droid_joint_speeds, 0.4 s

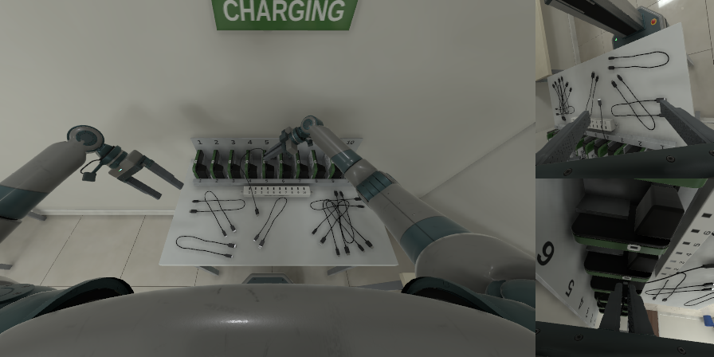R joints 47 16 -47 65 80 -71 -64, 696 6 142, 1 70 -71, -100 1 0, 11. L joints 23 65 -27 105 101 -88 23, 456 365 234, -16 -55 -82, 1 83 -56, 128. Torso joints 911. Base. Head 0 56. Camera 127 2 803, 56 0 -83, 0 -100 0

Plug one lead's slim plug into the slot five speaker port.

[-0.02, 0.00, 0.00, -0.01, -0.01, 0.02, -0.02, 1.00, 0.00, 0.00, 0.00, 0.00, 0.00, 0.00, 0.00, 0.00, 0.000, 0.000, 0.000, 0.000, 0.00, 0.00]
